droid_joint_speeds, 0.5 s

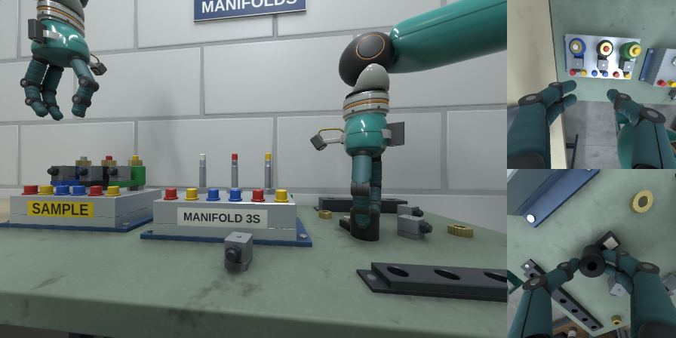R joints 124 67 -84 114 104 -83 105, 460 -134 37, 0 0 -100, 85 -53 -1, 30, tips 0 -24 145, 12 23 146, -12 23 146. L joints 135 97 -78 93 -69 112 -60, 463 397 217, 1 -1 -100, 0 -100 1, 44, tips 0 32 146, 12 -30 147, -12 -30 147. Torso joints 370. Base. Head 6 0. Camera 183 9 105, 99 10 0, 10 -99 0

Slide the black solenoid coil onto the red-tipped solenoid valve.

[0.06, 0.01, 0.05, -0.03, 0.08, -0.08, -0.02, 0.88, 0.000, 0.005, -0.003, 0.000, -0.006, -0.003, 0.000, -0.007, -0.003, 0.00, 0.00, 0.00, 0.00, 0.00, 0.00, 0.00, 0.64, 0.000, 0.000, 0.000, 0.000, 0.000, 0.000, 0.000, 0.000, 0.000, 0.000, 0.000, 0.000, 0.000, 0.00, 0.00]
